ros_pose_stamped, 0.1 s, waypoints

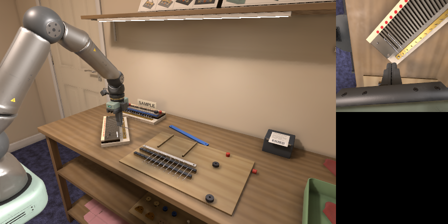R 532 -13 915, 0 0 -100, 99 16 0, 1. Base. Camera -67 -711 1343, 76 52 -38, 57 -82 0
pose: {position: {x: 0.5323, y: -0.0126, z: 0.9154}, orientation: {x: 0.646, y: 0.763, z: -0.001, w: 0.001}}
gripper: {position: 0.0006}
base: {forward: 0.0000, left: 0.0000, turn_left: 0.000}

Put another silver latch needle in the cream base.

pose: {position: {x: 0.5311, y: 0.0458, z: 0.9154}, orientation: {x: 0.436, y: 0.900, z: 0.001, w: -0.002}}
gripper: {position: 0.0000}
base: {forward: 0.0000, left: -0.0006, turn_left: 0.000}
